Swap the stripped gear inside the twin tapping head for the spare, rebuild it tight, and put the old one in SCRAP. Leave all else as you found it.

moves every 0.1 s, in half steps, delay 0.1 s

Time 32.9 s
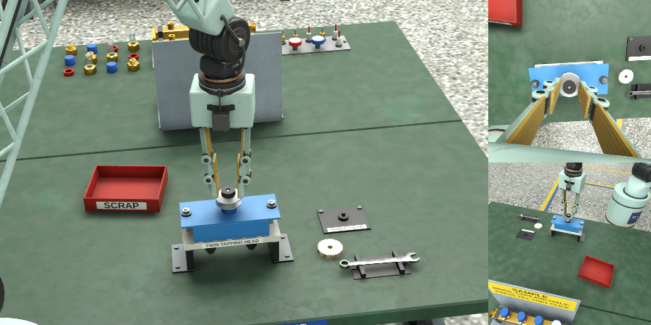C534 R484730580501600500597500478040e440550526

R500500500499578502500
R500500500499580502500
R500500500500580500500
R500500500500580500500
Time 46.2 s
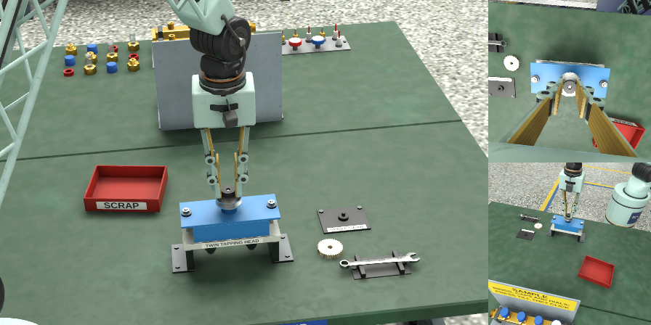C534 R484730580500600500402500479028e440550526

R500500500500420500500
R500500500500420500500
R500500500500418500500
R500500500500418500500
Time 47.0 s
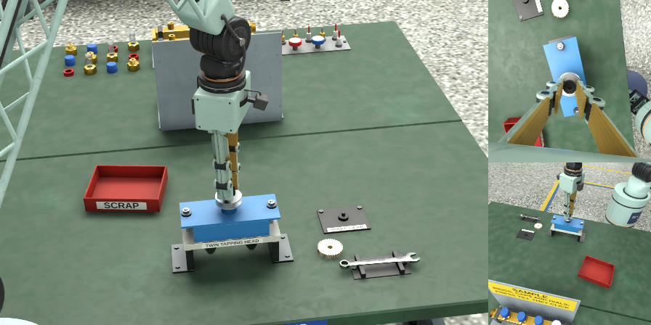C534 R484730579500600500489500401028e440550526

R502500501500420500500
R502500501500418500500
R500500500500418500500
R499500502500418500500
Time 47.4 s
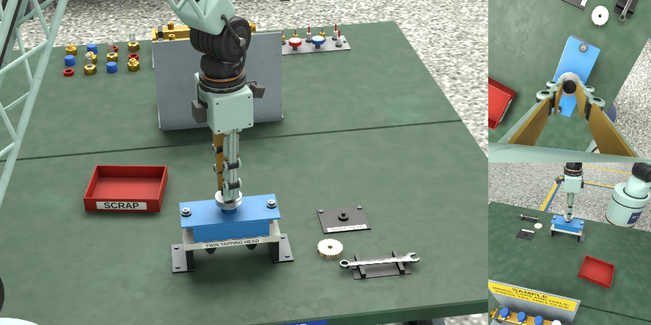C534 R484730579500600500549500413028e440550526

R499500502500418500500
R502500501500418500500
R502498501500418500500
R499498502500420500500
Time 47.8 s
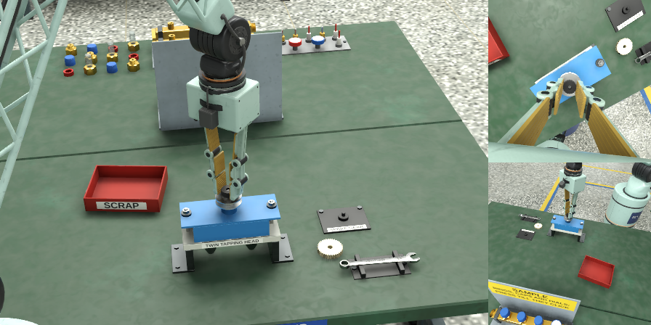C534 R484730579500600500591500459028e440550526

R499498502500420500500
R499498502500418500500
R499498502500418500500
R499498502500418500500
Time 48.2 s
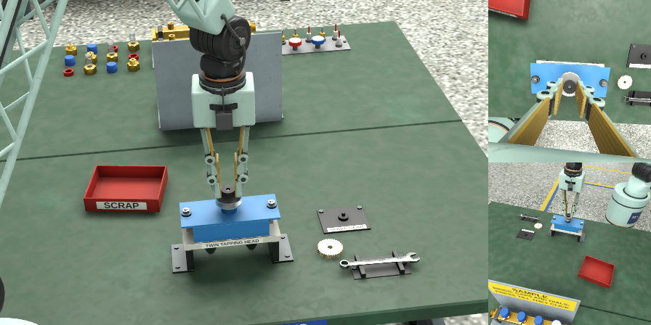C534 R484730579500600500598500519028e440550526

R499496502500418500500
R499496502500420500500
R499496502500422500500
R499496502500422500500
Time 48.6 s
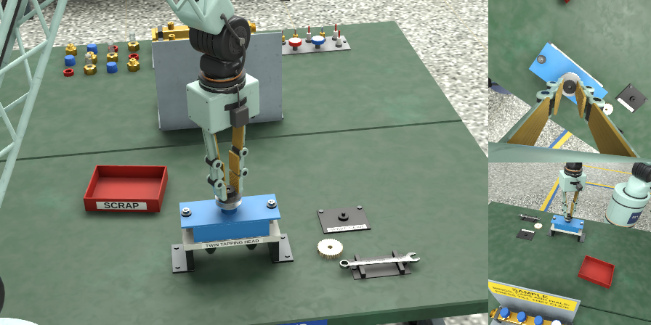C534 R484730579500600500569500573028e440550526

R499496502500422500500
R499496502500420500500
R499494502500422500500
R499494502500422500500
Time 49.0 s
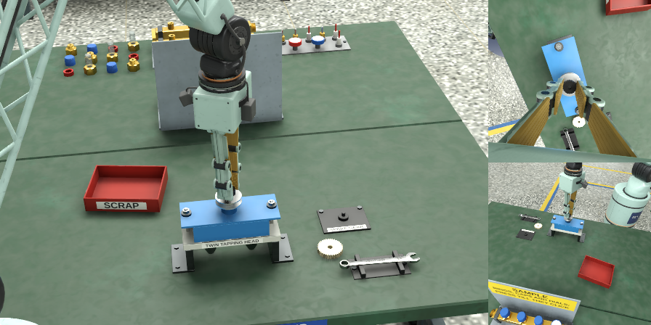C534 R484730579500600500516500599028e440550526

R499494502500422500500
R500496500500426500500
R500500500502440501500
R500500500500458500500
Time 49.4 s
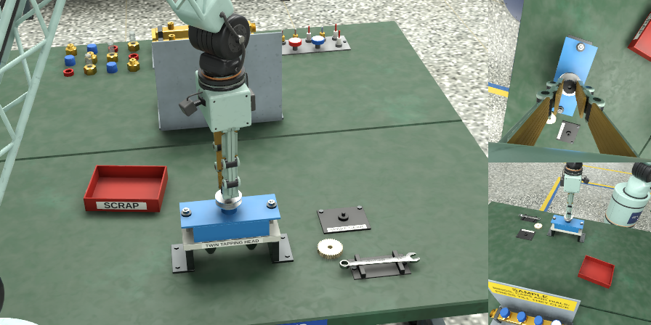C534 R484729580500600500460500592028e439550525

R500500500500478500500
R500500500
hold
hold
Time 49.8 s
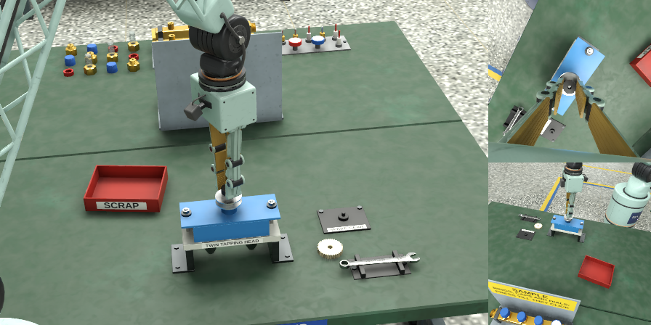C534 R484729580500600501447500585028e439550525

R500484500
R497470501
R483464506500514500500
R467472513499528502500
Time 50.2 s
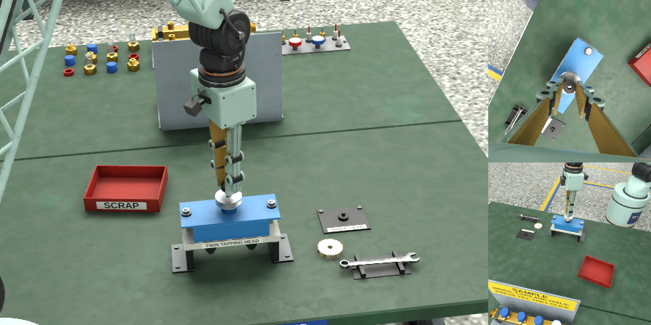C534 R484725580500600501449499586028e436547522

R444488524497534501500
R428508532500534500500
R419528538500534500500
R419538533501534503500
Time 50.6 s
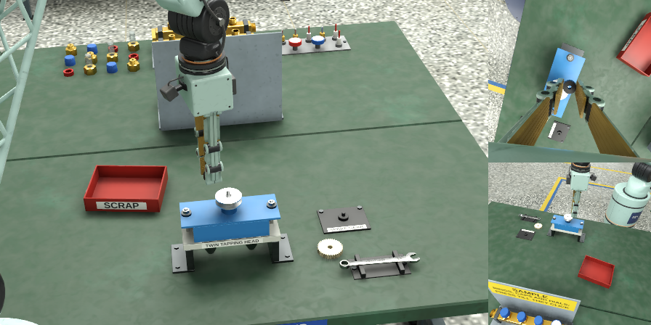C534 R471724585501600500473501596028e428546527

R423548533503532503500
R427554530503534503500
R431558529503534503500
R436566527501534503500
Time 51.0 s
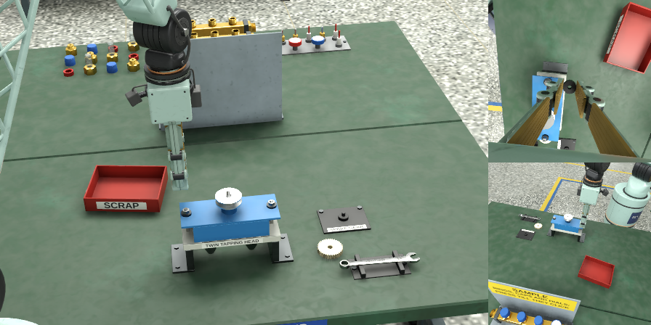C534 R454734592502600500498500600028e423551538

R444574524501534503500
R452580520503534503500
R461584517503534503500
R469586514503534503500
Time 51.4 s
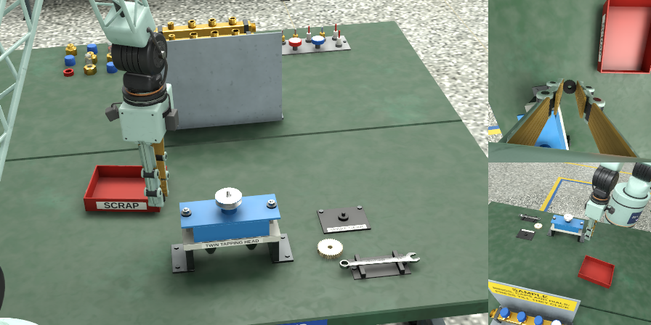C534 R442751597501600499524501597028e422561553

R480586507502534501500
R490578503502532501500
R497558501502518501500
R500538500502506501500
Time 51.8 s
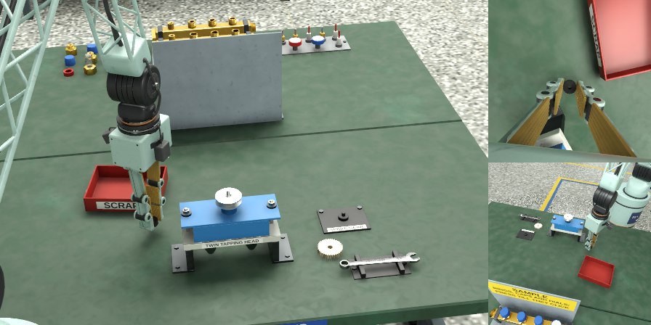C534 R438769599500600499547501588028e425573566

R500518500
hold
hold
hold
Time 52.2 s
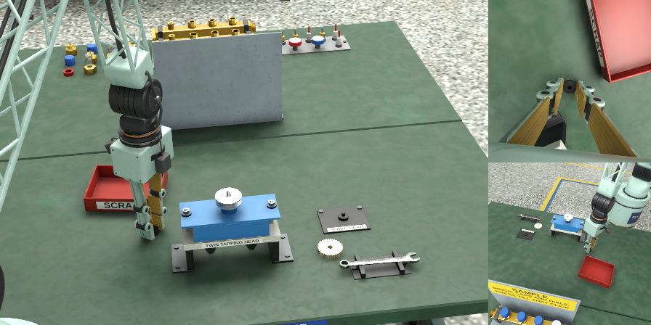C534 R439772599500600500547500588028e426574567

R500502500500500500512
hold
hold
hold
hold
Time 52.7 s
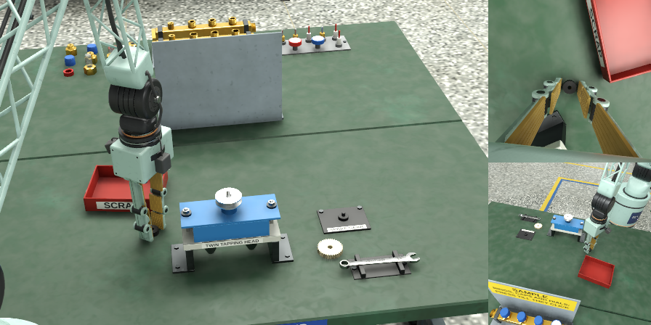C534 R439772599500600500547500588040e426574567

hold
R500490500
R500468500
R503444497500508500528
R513426494500522500500
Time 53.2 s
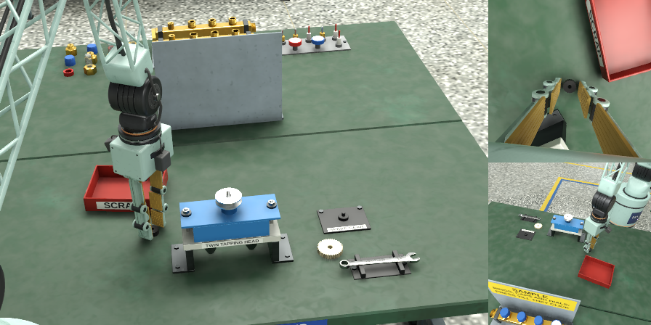C534 R439767599500600500548500588040e425569563

R525422490500530500500
R535420486500534500500
R544424480497536501500
R549428478497534501500
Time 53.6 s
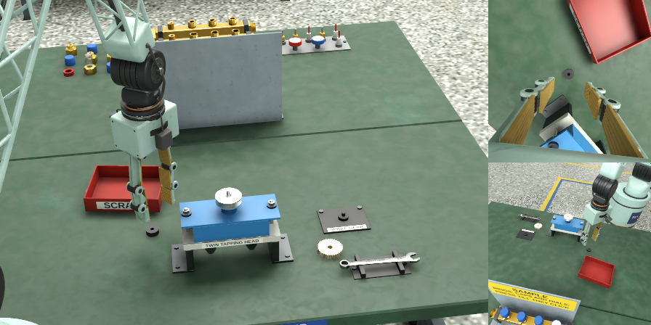C534 R444750596500600501567499574068e424558548

R556432476498534499500
R561436474498534499500
R564440473498534499500
R566444474498534499500
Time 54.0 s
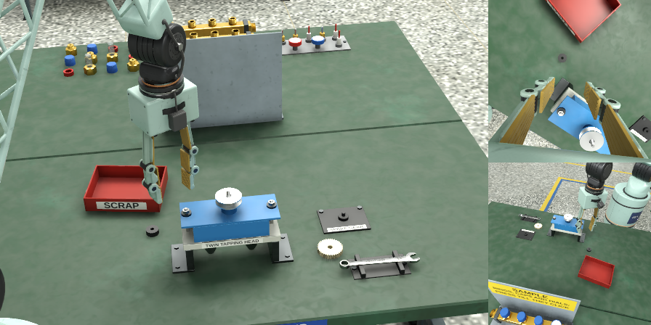C534 R457735591500600501584500555068e427550534

R569446471498534499500
R573452470496534499500
R574462468496534499500
R573474470497534497500
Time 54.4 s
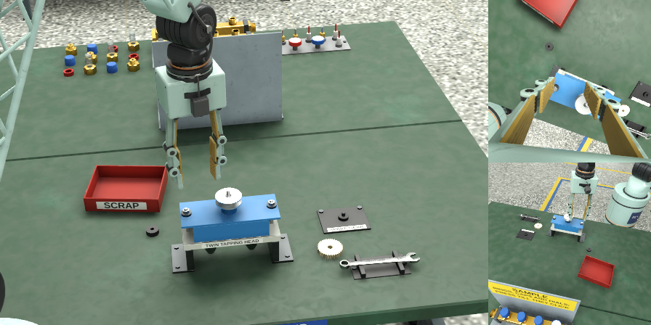C534 R472724585499600501595501531068e432546524

R564494473499534497500
R544520480499534497500
R526540488497528497500
R510554497
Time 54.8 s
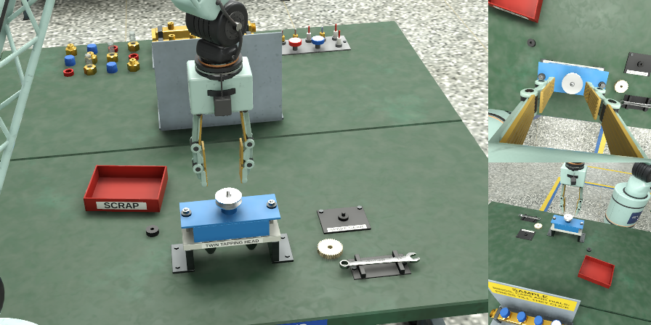C534 R484725580499600501600501506068e438548523

R502552501499502497500
R500540500
R498522499
hold
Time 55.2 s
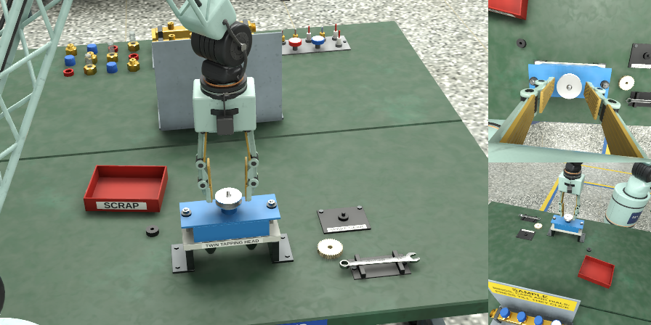C534 R484734579500600500600500503068e442553529

hold
hold
R500500500500500500460
R500500500500500500460
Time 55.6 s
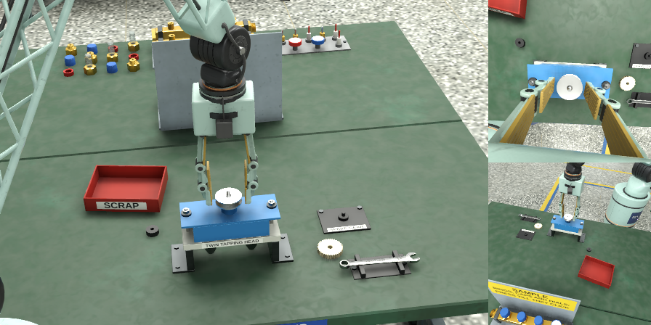C534 R484735580500600500600500503068e442552529

R500500500500500500460
R500500500500500500460
R500500500500500500490
R500500500500500500490
